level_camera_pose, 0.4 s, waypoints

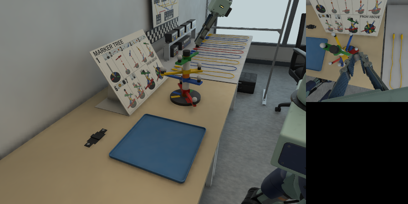R 192 238 916, -47 88 3, 9 1 100, 19. Base. Camera 491, -3 51 86, 100 5 0
R548560479453588503509501600019 B500500500

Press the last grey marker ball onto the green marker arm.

R548561479453588504509500600011 B501500500
